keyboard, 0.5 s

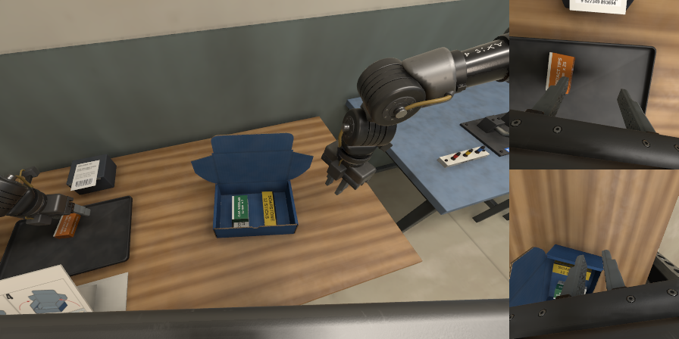R 214 493 312, 0 100 0, 55 0 -84, 24. L -544 595 279, -3 97 25, 99 0 11, 73. Base. Head -2 53. Camera 696, 0 80 60, 100 0 0

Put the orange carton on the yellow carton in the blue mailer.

L> a51 f1 s3
